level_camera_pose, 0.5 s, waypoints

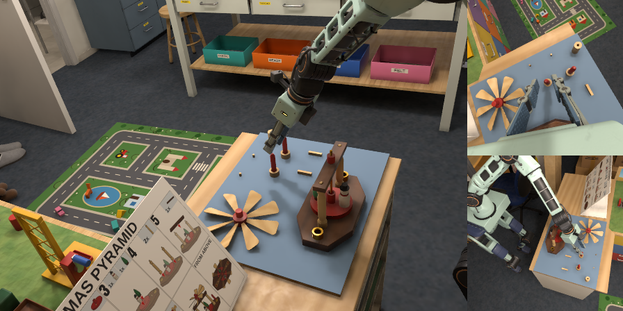R 14 661 916, -37 88 29, 62 0 78, 34. Camera 788, -9 60 80, 99 14 0
R503665479463588529562500578034

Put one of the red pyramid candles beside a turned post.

R503679479462588529562501578034
